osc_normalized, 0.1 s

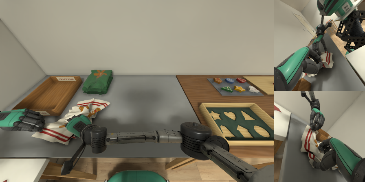R 334 293 30, 23 41 -88, 45 76 47, 49, tips 16 16 125, 21 79 125, 4 79 125, -13 80 121, -28 82 109. L 320 443 72, 4 -43 -90, -7 90 -43, 0, tips 16 -46 121, 20 -57 125, 4 -56 124, -13 -52 122, -28 -54 109. Base. Head 0 36. Camera 149 0 481, 71 0 -70, 0 -100 0

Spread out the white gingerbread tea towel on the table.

[0.000, -0.044, -0.002, 0.000, 0.000, 0.000, -0.26, 0.000, 0.000, 0.000, 0.000, 0.000, 0.000, 0.000, 0.000, 0.000, 0.000, 0.000, 0.000, 0.000, 0.000, 0.000, 0.000, 0.000, 0.000, 0.000, 0.000, 0.000, 1.00, 0.000, 0.000, 0.000, 0.000, 0.000, 0.000, 0.000, 0.000, 0.000, 0.000, 0.000, 0.000, 0.000, 0.000, 0.000, 0.000, 0.000, 0.000, 0.000, 0.000]
